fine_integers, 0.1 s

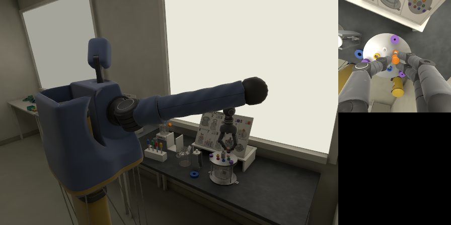R 697 -388 229, -1 0 -100, 40 -92 0, 9, tips 0 -17 176, 15 15 178, -15 13 177. Base. Camera -448 -1109 954, 63 71 -33, 73 -68 -6
69656,-38752,22853,-30730,-6398,79,911,0,-1736,17631,1517,1539,17825,-1517,1311,17744,0,0,0

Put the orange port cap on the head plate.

69611,-38768,22385,-30839,-6422,95,0,0,-878,17305,1517,745,17537,-1517,683,17485,-5,-4,0
